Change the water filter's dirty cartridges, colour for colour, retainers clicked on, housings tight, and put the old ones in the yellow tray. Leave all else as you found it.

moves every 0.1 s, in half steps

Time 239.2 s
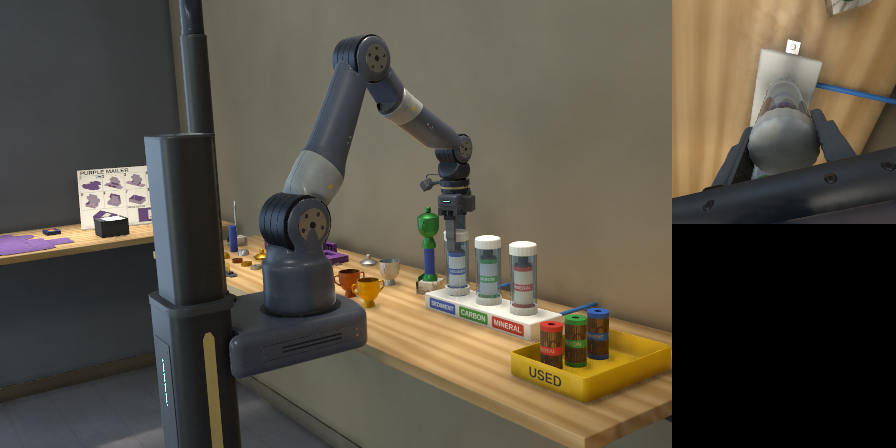C509 R566586669500600500556500583057e514477626

R499500497500618500500
R499500497500618500500
R499500497500620500500
R499500497502620501500
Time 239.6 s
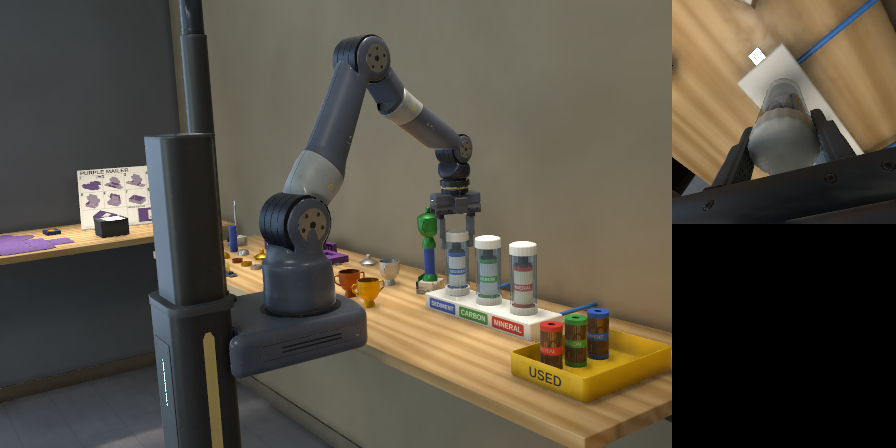C509 R566586669500600500598500520057e514477626

R499500497502620501500
R499500497500620500500
R499500497500620500500
R499500497502616501500
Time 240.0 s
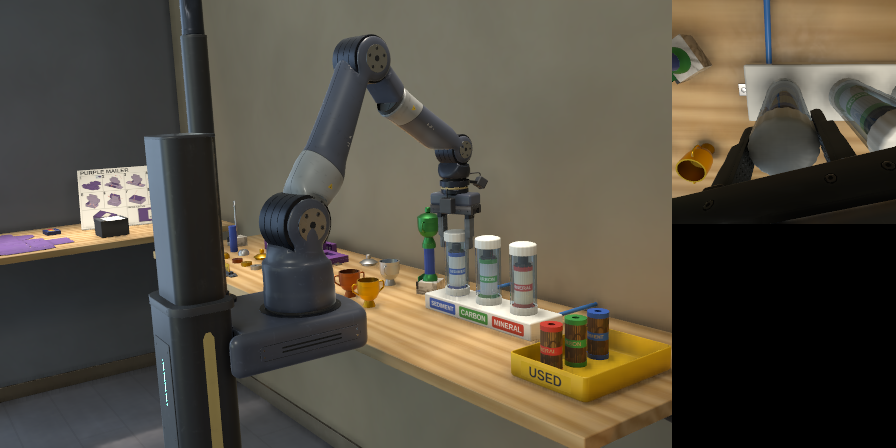C509 R566586669500600500569500428057e514477626

R499500497502618501500
R498500499502618501500
R498500499502620501500
R498500499502622501500
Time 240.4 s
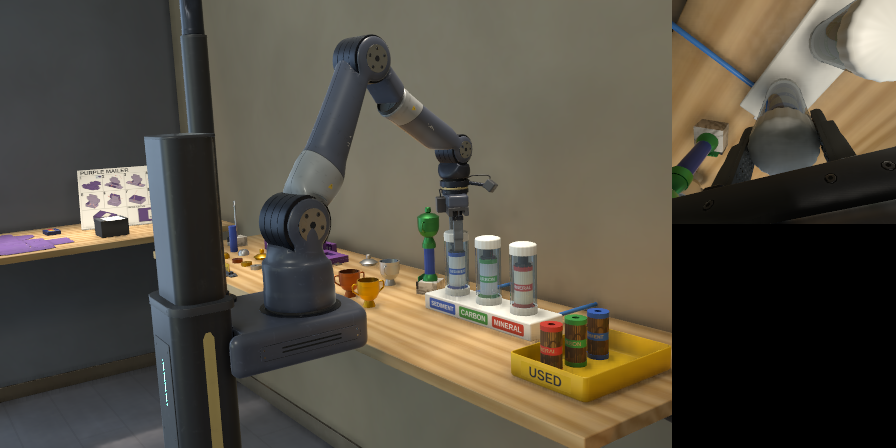C509 R566587669500600499487499401057e514477626

R498500499502620501500
R498500499502620501500
R498500499502618501500
R498500499502620501500
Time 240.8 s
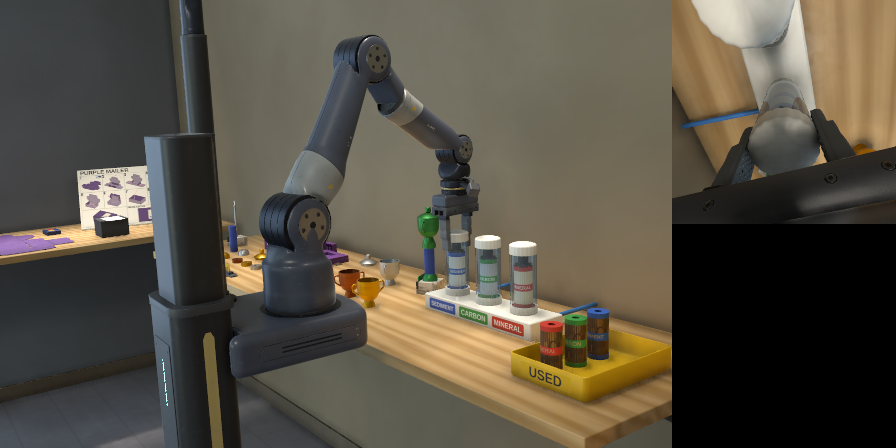C509 R566587669500600499421500439057e515477626

R498500499500618500500
R498500499500618500500
R498500499500620500500
R498500499500612500500
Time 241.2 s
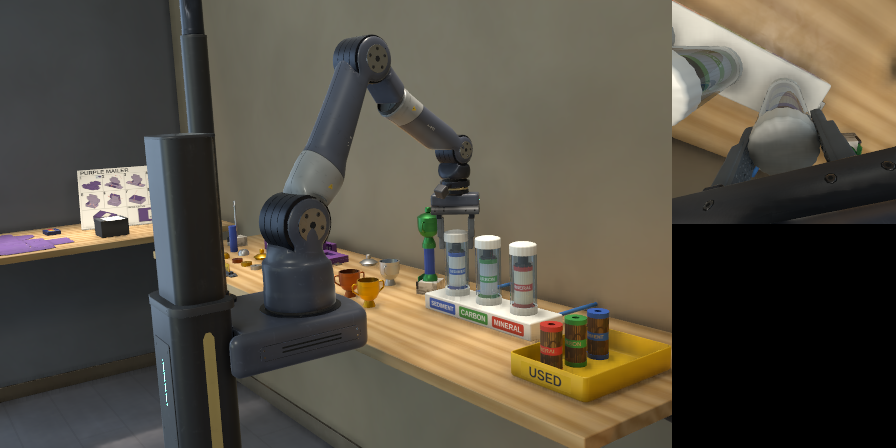C509 R566587669500600500406500533057e515477626

R498498499500570500500
R500498500500524500500
hold
hold
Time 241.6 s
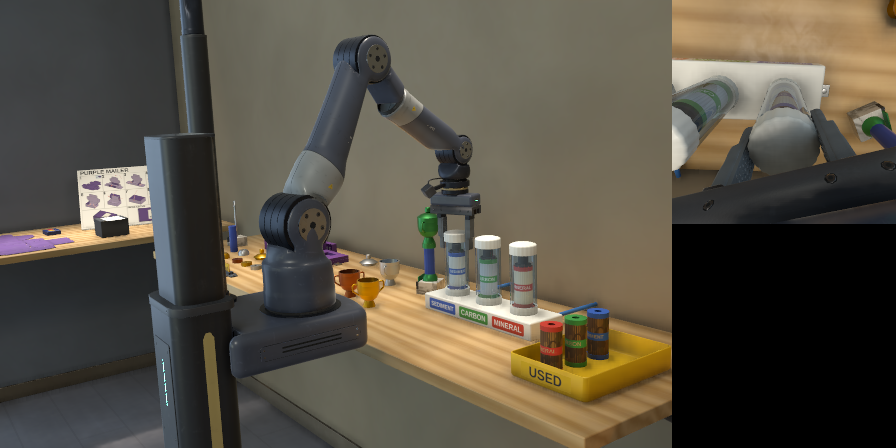C509 R566587669500600500421500561057e515477626

R500498500500498500510
R500498500500490500500
R498498499500454500500
R499498497501416498500
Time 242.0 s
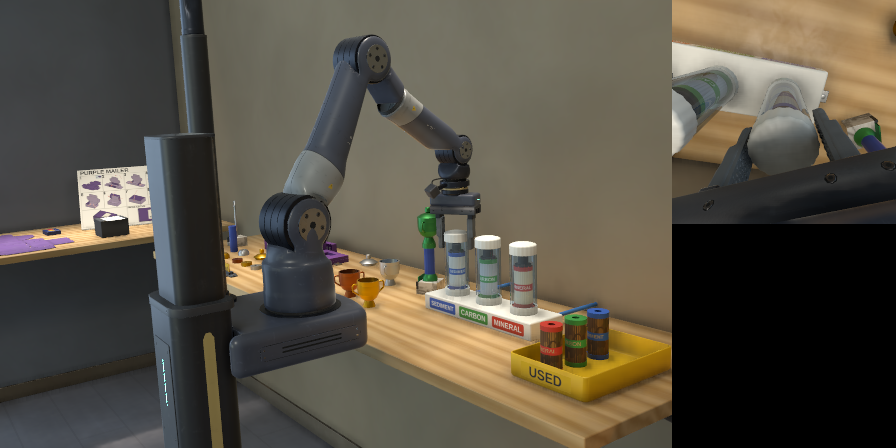C509 R566587669500600500409500541065e515477626

R499498497500396500500
R501500498500394500500
R501500498500396500500
R499498497500394500500
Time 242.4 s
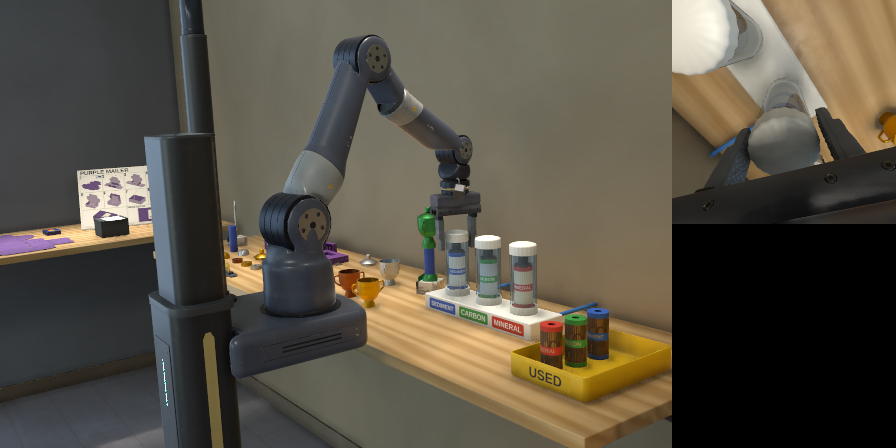C509 R566587669500600500404500473067e515477626

R499498497500394500500
R498498499500394500500
R498500499500392500500
R501500498500400500486
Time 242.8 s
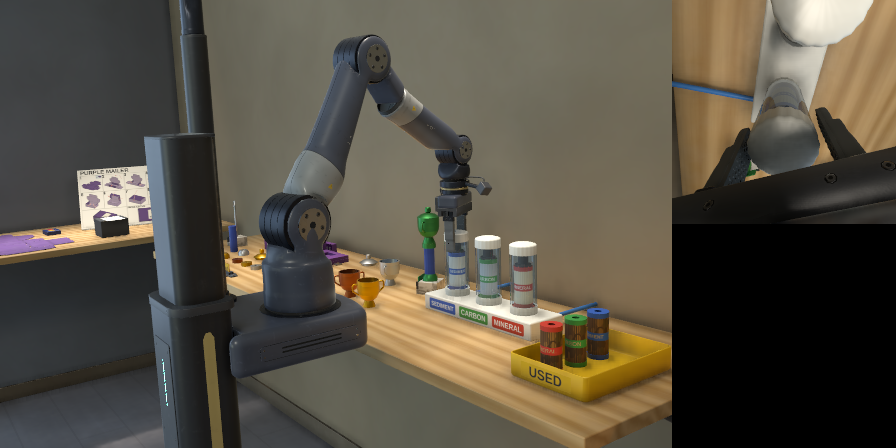C509 R566587669500600500453500412067e515477626

R501498498500440500500
R499498497
hold
R498498499500508500500
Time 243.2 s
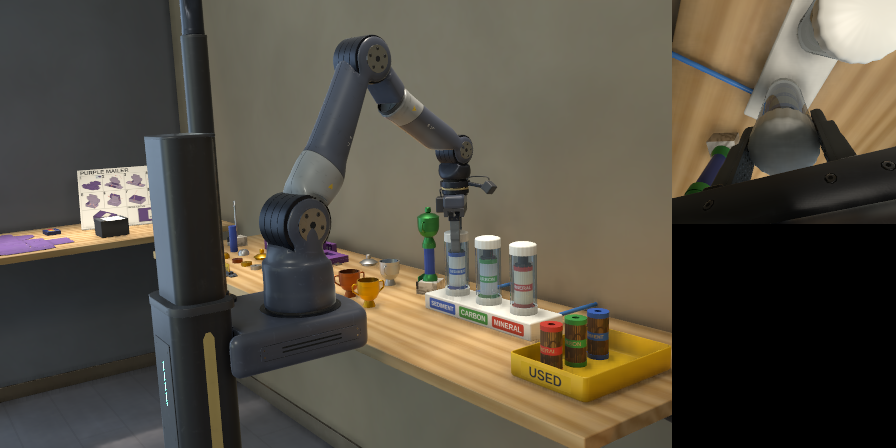C509 R566587669500600500477500403057e515477626

R498498499500542500495
R498498499500578500500
R498498499500596500500
R498498499500596500500
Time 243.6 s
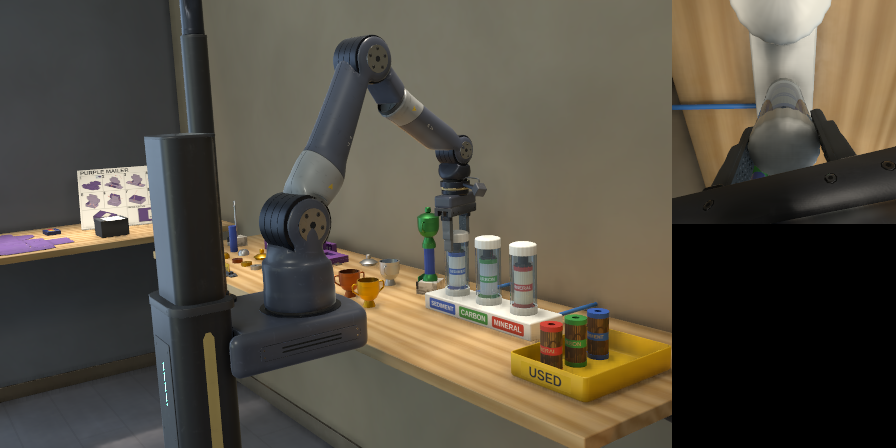C509 R566587669500600500428500431057e515477626

R498498499500598500500
R498500499500598500500
R498500499500596500500
R498500499502592501500
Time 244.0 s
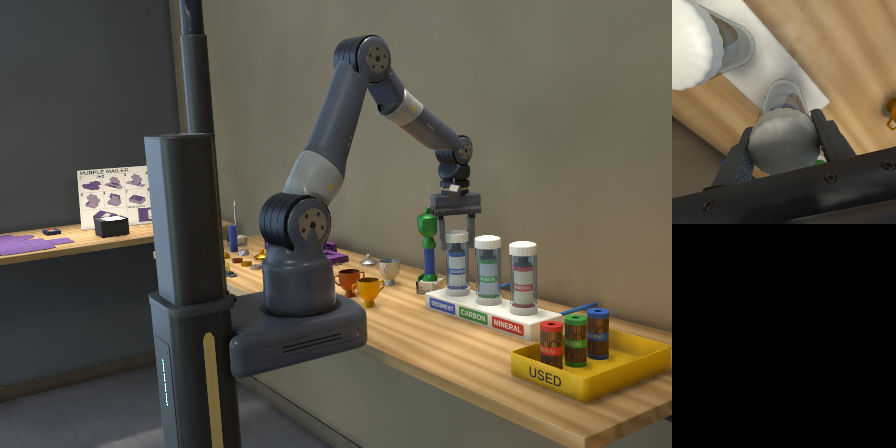C509 R566587669500600500400500496057e515477626

R498498499502570501500
R498498499500546500500
R498498499500530500500
R498498499500520500500
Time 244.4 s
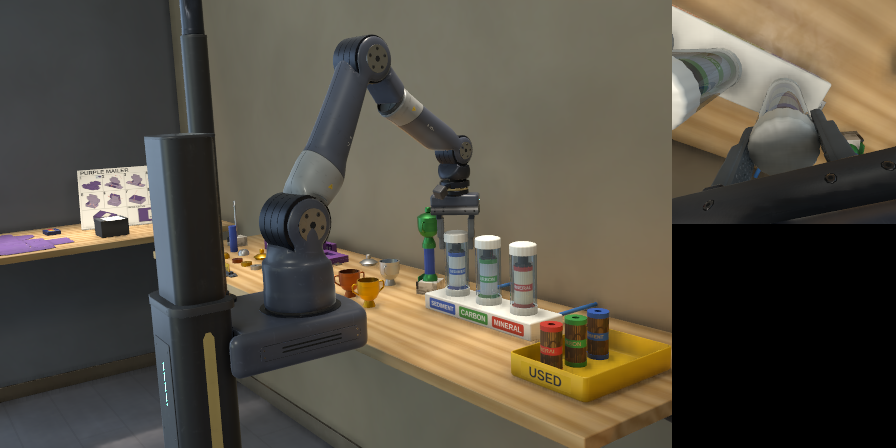C509 R566587669500600500404500527057e515477626

hold
hold
R501498498500512500500
R501498498500520500500
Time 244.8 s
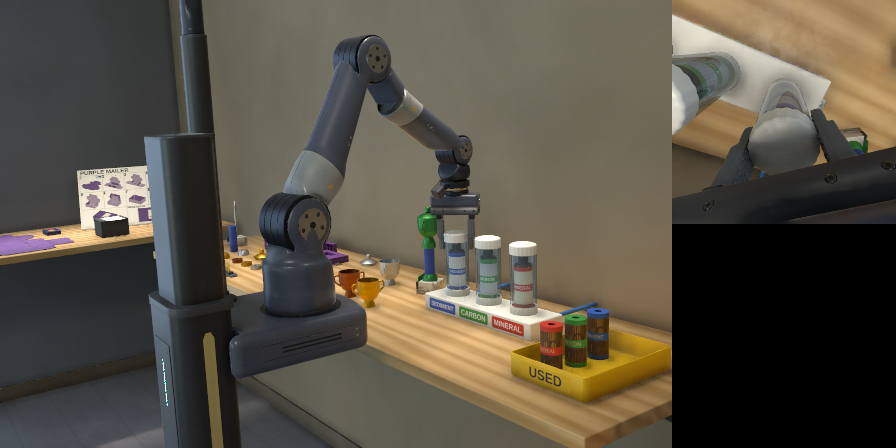C509 R566587669500600500405500532057e515477626

R499498497500518500500
hold
hold
hold
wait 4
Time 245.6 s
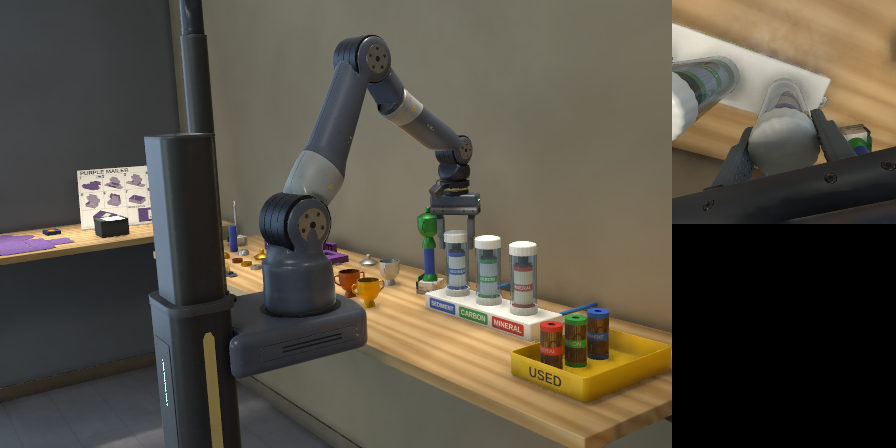C509 R566587669500600500407500536057e515477626

R499498497500504500515
hold
hold
R499496497
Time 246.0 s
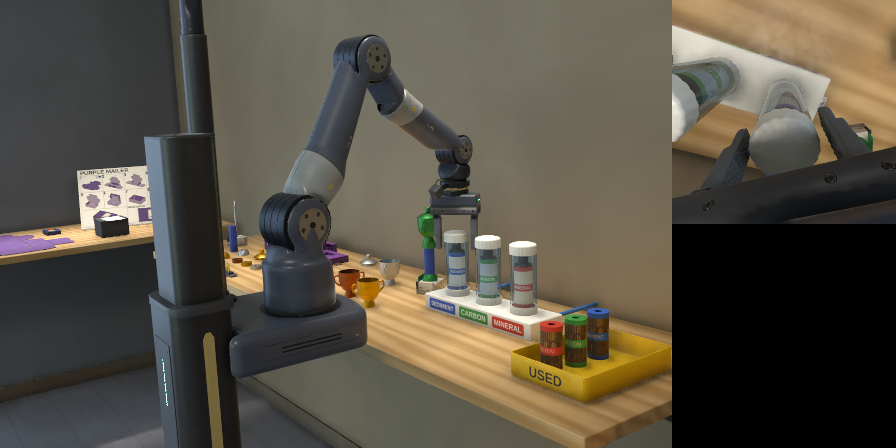C509 R566587669500600500407500537072e515477626

R498484499
R498468499
R499452497
R499444497502498501500
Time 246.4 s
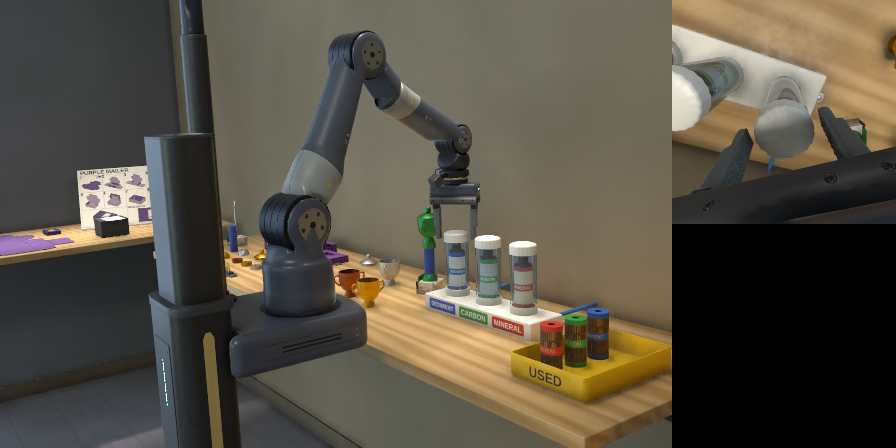C509 R566581669500600500407500538072e512475624

R499452497502484501500
R499464497500466500500
R496464496498440499500
R488456492500416500500
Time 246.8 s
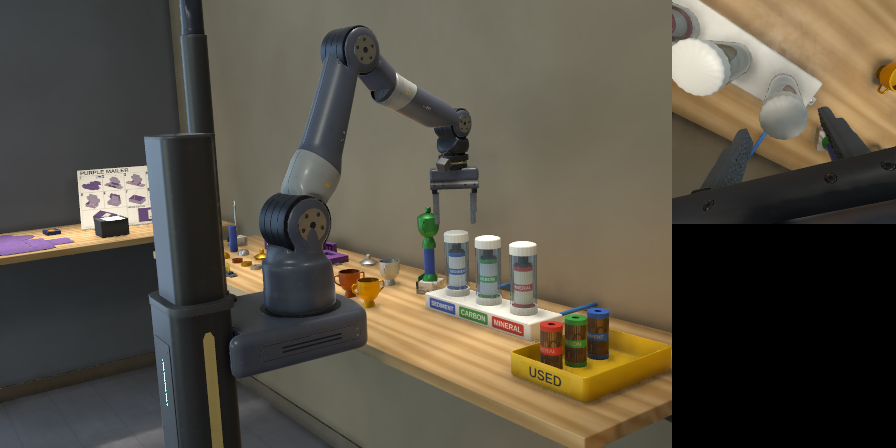C509 R565570668500600500400500504072e509473621

R478454487500402500500
R470458480501400498518
R461468474500400500500
R456478471500398500500
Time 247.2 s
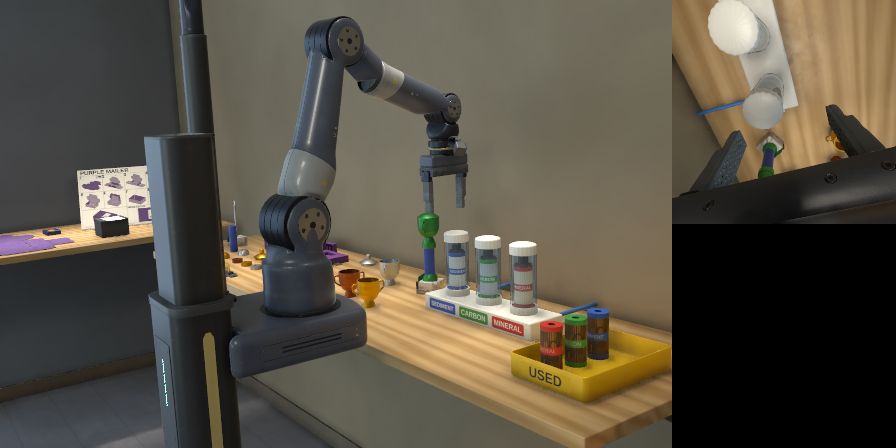C509 R558563664500600500424500434090e501469616

R454486471500396500500
R454488471500400500500
R454490471500404500500
R458492472500410500500
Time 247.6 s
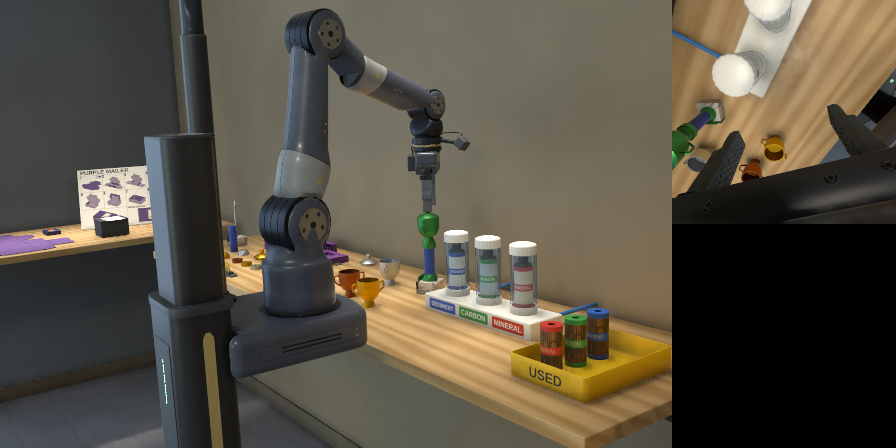C509 R549560658500600500480500402090e492465609

R470494479500434500500
R484496488500460500500
R492498494498480499500
hold
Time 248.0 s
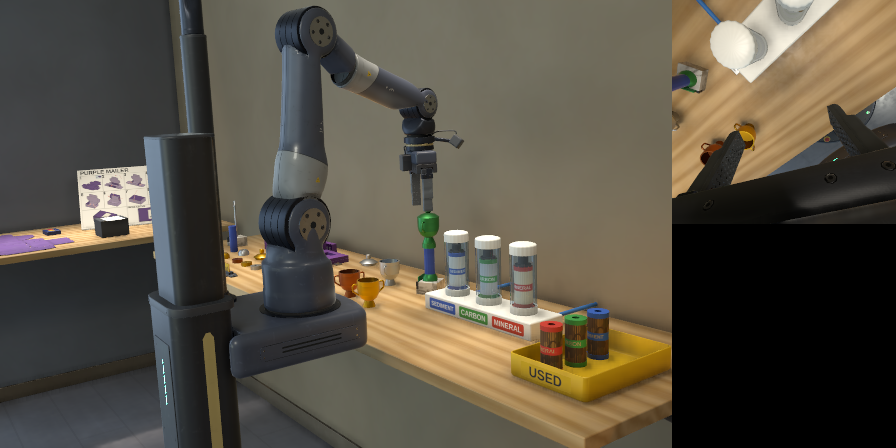C509 R545560655501600500516500401090e488464605

R500500500499500502500
hold
R501500498
hold
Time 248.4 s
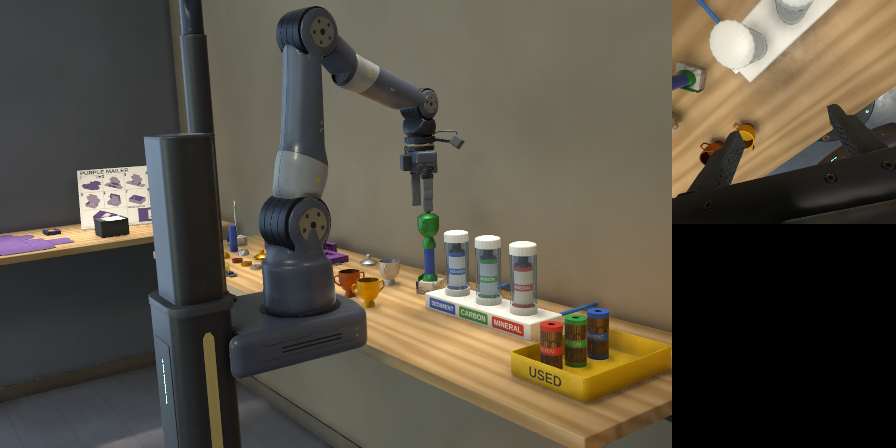C509 R545560655500600500516500401090e488464606

hold
hold
hold
hold
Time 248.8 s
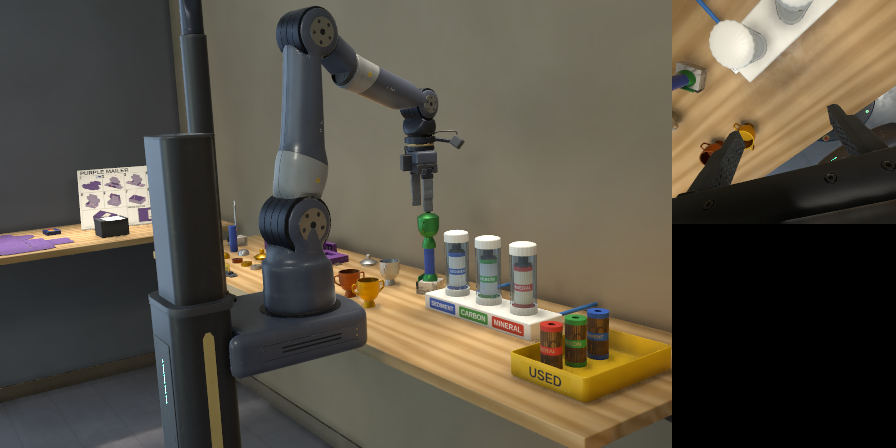C509 R545560655500600500516500401090e488464606

hold
hold
hold
hold
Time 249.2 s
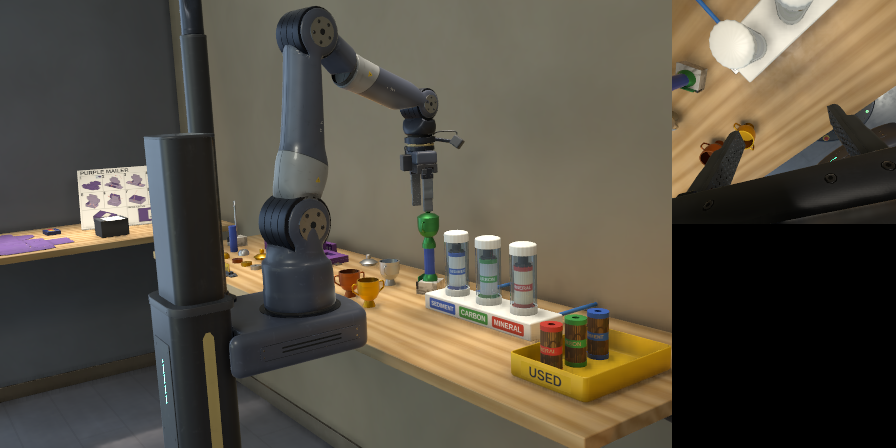C509 R545560655500600500516500401090e488464606

done
